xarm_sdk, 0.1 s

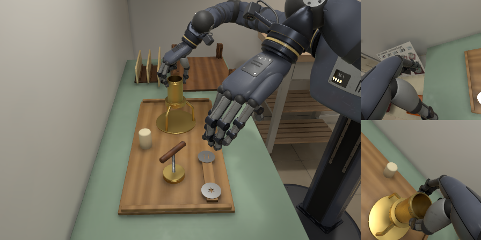R 476 -404 194, 0 0 -100, 97 -24 0, 50, tips 16 15 124, 24 80 125, 7 80 125, -10 41 57, -21 40 52. L 608 57 341, 0 0 -100, -100 0 0, 96, tips 15 12 123, 21 -106 124, 4 -106 125, -13 -107 122, -28 -104 102. Base. Camera 882 332 622, -41 -71 -58, -86 51 -1
right.set_servo_cartesian([476.5, -404.1, 193.7, 180.0, 0.1, 76.0])
right.set_gripper_position(445)
right.move_thumb(15.7, 14.7, 124.3)
right.move_index(24.2, 79.5, 125.2)
right.move_middle(6.8, 80.4, 125.4)
right.move_ring(-9.7, 41.4, 57.4)
right.move_little(-21.2, 39.8, 52.0)
left.set_servo_cartesian([608.1, 57.1, 340.7, 180.0, 0.0, -90.0])
left.set_gripper_position(850)
left.move_thumb(15.1, 12.0, 123.1)
left.move_index(21.1, -105.7, 124.2)
left.move_middle(4.0, -106.2, 125.3)
left.move_ring(-12.5, -106.9, 121.5)
left.move_little(-28.1, -104.4, 102.2)
base.move(0.0, 0.0, 0.0)

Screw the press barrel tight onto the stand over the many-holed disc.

right.set_servo_cartesian([476.0, -405.0, 192.5, 180.0, 0.1, 50.5])
right.set_gripper_position(313)
right.move_thumb(17.4, 39.7, 119.3)
right.move_index(22.9, 66.5, 123.3)
right.move_middle(6.4, 66.5, 122.3)
right.move_ring(-9.8, 42.3, 55.6)
right.move_little(-21.2, 40.8, 51.2)
left.set_servo_cartesian([608.1, 56.7, 340.8, 180.0, 0.0, -90.0])
